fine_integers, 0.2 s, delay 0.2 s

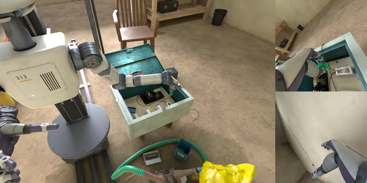R 498 53 921, 46 89 1, 81 -43 41, 96, tips 15 -12 123, 21 106 124, 4 106 125, -13 107 122, -28 104 102. L 77 756 398, -8 0 -100, 34 -94 -3, 11, tips 16 -34 124, 24 -59 125, 7 -62 125, -10 -41 61, -21 -40 55. Base. Camera 702 202 1200, -65 27 -71, 40 92 -2
49844,5298,92089,-14036,-13239,-18492,9600,1494,-1203,12307,2111,10564,12424,395,10632,12533,-1255,10667,12163,-2813,10436,10223,7719,75585,39840,-30745,-5411,1215,1130,1597,-3393,12433,2401,-5876,12497,657,-6171,12533,-951,-4075,6087,-2099,-3969,5494,0,0,0

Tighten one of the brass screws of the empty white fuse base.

49836,5327,92095,-14050,-13240,-18490,9600,1492,-1200,12307,2112,10562,12425,393,10631,12533,-1256,10666,12164,-2814,10435,10224,7637,75443,39717,-30405,5965,900,0,1607,-3743,12351,2384,-5798,12473,645,-5881,12436,-958,-4085,6072,-2065,-3972,5486,0,0,0
